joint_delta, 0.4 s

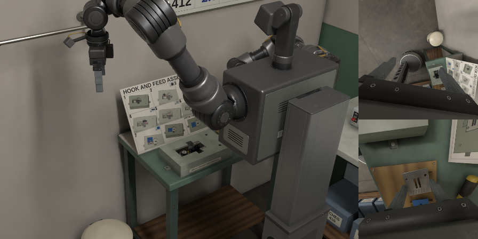R joints 87 30 -119 98 -60 -7 62, 496 -240 58, 1 0 -100, 99 10 1, 59. L joints 3 147 3 107 -73 55 -5, 344 494 548, 0 0 -100, 86 -51 0, 110. Torso joints 819. Base. Camera -824 1043 1169, 69 -51 -52, -58 -81 2

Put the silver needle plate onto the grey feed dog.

R535428474527509520255496 L501498500502501498502500 T501 B500500500
